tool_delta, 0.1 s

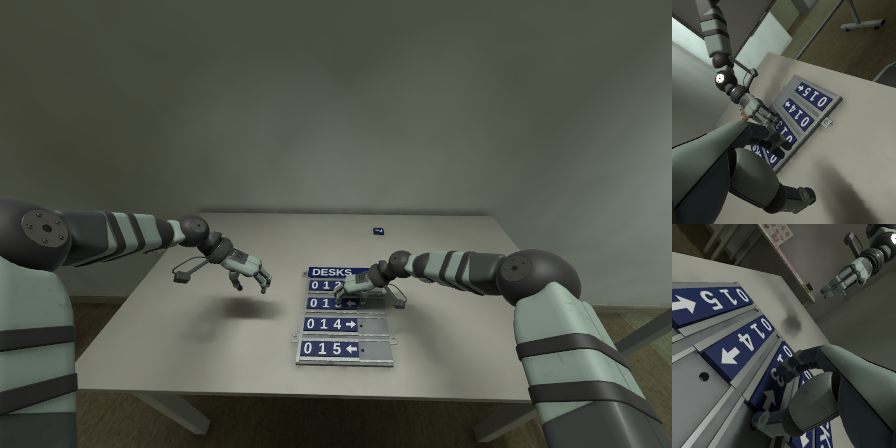R 40 610 403, -19 98 1, -98 -19 4, 48, tips 13 9 105, 20 69 105, 5 69 105, -8 34 55. L -215 505 374, 0 100 0, -100 0 2, 48, tips 13 -9 105, 20 -69 106, 5 -69 105, -8 -34 55. Base. Camera 642, 0 62 78, 100 0 0

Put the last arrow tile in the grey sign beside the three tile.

R500507501500500500499t500501500i500500500m500500500r500500500 L500500500500500500501t500500500i500499500m500500500r500500500 B500500500
